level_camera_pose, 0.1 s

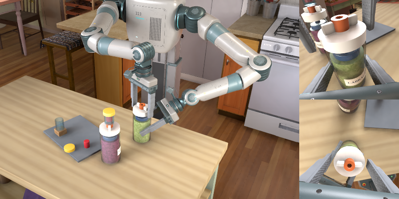R -11 729 1155, 0 100 1, -64 0 77, 96. L -19 822 1153, -84 46 -27, -31 0 95, 79. Base. Camera 887, 1 51 86, 100 -3 0
R497682539500600501436500577096 L495706538416546473469500595079 B500500500

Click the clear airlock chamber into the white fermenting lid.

R497679539500600501436500577096 L495706538416547473469500595076
